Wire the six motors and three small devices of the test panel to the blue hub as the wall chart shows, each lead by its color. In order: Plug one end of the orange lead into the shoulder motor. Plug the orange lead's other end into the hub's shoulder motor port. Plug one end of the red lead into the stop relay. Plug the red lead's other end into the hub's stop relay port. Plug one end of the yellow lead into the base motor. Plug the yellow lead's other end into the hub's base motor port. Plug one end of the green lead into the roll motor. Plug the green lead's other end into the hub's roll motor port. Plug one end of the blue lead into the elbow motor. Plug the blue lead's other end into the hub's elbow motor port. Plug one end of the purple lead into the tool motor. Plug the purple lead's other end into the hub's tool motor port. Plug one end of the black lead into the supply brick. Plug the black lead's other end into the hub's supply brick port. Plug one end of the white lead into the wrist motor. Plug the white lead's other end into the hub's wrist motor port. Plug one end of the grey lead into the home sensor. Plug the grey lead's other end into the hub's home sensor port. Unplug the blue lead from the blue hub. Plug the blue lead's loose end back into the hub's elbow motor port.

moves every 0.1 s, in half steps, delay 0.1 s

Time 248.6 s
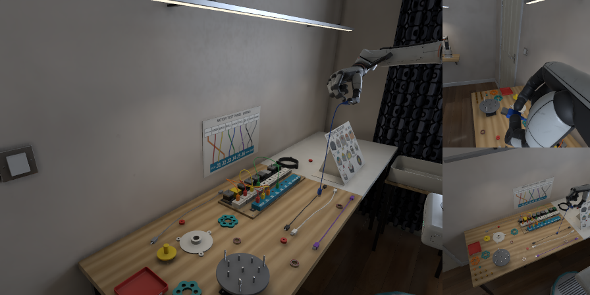C520 R621543514485580442406470483002t524550655i526581657m509564589r486562579l469560572e714501473

hold
hold
hold
R501502499500498500500
R501518499503492494500
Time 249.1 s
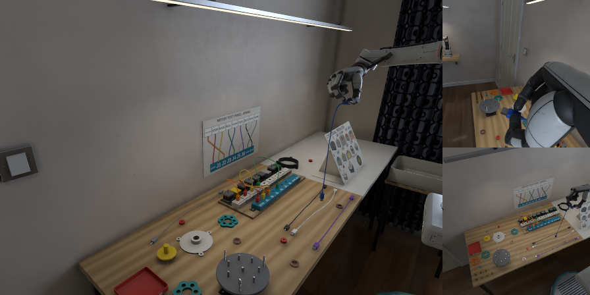C520 R621543515485580442406470483002t524550655i526581657m509564589r486562579l469560572e714501473

R499538499504484487500
R494558500507472482500
R494578500510462473500
R489592506511460472500t502508496i502493496
R483598514510460473500t502509496i502491496
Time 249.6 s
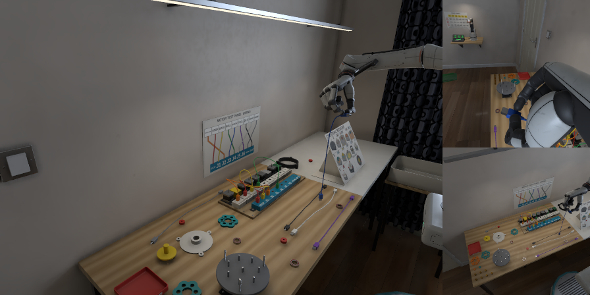C520 R621558515512584447409488460002t524550655i526581657m509564589r486562579l469560572e705504482

R471594539504472479500t502508496i501493496
R458586563500488489500t501509496i501492496
R452580579499498496500t501511495i501490495
R450576580t501512494i502489494
R450574580503500506500t502513493i503488493
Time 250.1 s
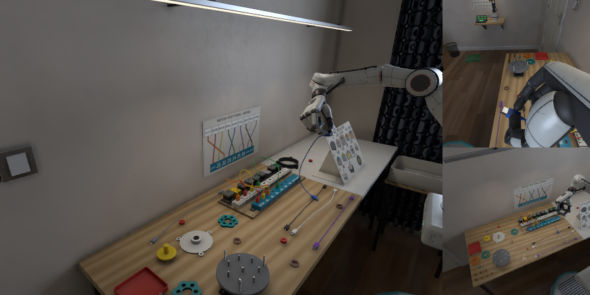C520 R612583530533581452417501445001t525550655i526581657m509564589r486562579l469560572e685522503

R450570574506500511500t502514493i503487493
R458558557510502521500
R467544537513502530500
R476530522516502535500
R480526517518502537500
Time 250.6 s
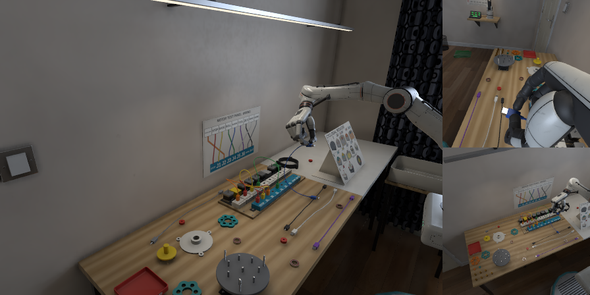C520 R600599545523587456417493444001t525550655i527581657m509564589r486562579l469560572e676540516

R482524516520502536500
R480524517523504536500
R480524514525504535500
R480524514526504534500
R480526514529504534500
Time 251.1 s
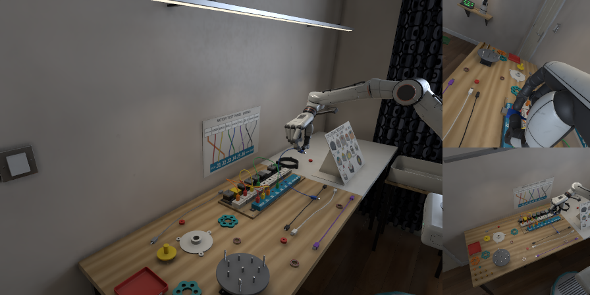C520 R592609550491596473422476442001t525550655i527581657m509564589r486562579l469560572e681532512

R482526513532506531500
R482524513533506529500
R482524513534504528500
R482526513536502524500
R482524510536502521500
